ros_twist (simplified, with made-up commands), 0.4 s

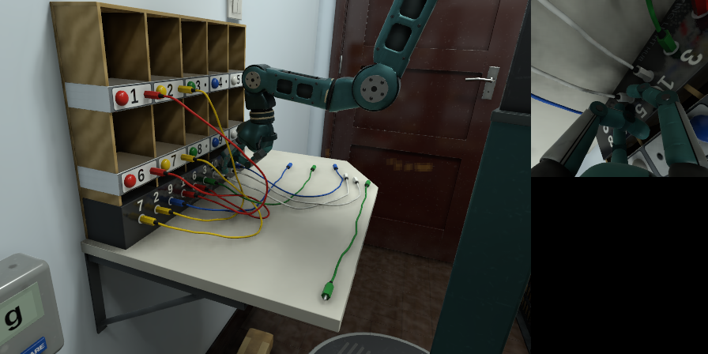R 472 132 46, 50 19 -84, 79 29 54, 32, tips 0 30 106, 18 11 152, -18 11 152. Base. Camera -150 751 353, 60 -72 -35, -76 -65 4

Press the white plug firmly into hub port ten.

twist: {linear: {x: -0.042, y: -0.004, z: 0.042}, angular: {x: 0.00, y: 0.00, z: 0.00}}
gripper: {position: 0.030}
thumb: {thumb_x: 0.000, thumb_y: 0.000, thumb_z: 0.000}
index: {index_x: 0.000, index_y: 0.000, index_z: 0.000}
middle: {middle_x: 0.003, middle_y: -0.002, middle_z: 0.001}
cmd_vel: {linear: {x: 0.000, y: 0.000}, angular: {z: 0.000}}
